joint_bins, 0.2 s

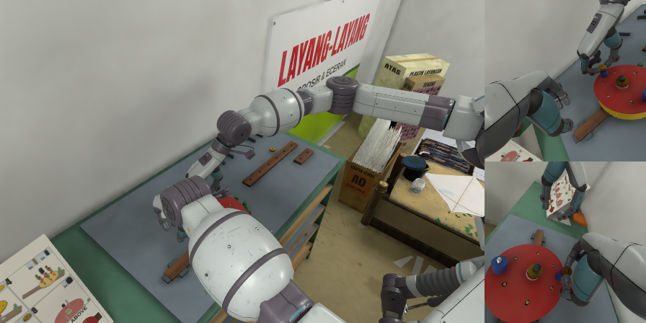R joints 111 13 -89 71 82 -51 4, 850 186 951, -1 1 -100, 57 82 0, 8, tips 22 37 133, 28 75 134, 8 56 87. L joints 107 61 -78 88 85 -57 0, 833 373 1002, -1 0 -100, -89 45 1, 34, tips 21 -31 153, 34 -85 154, 9 -86 154. Torso joints 442. Base. Camera 499 808 1677, 27 -73 -63, -92 -39 7

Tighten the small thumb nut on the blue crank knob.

128 128 128 128 128 128 128 23 126 122 129 128 135 130 128 128 128 128 128 128 128 128 128 128 72 128 128 128 128 128 128 128 128 128 128 128 128 128
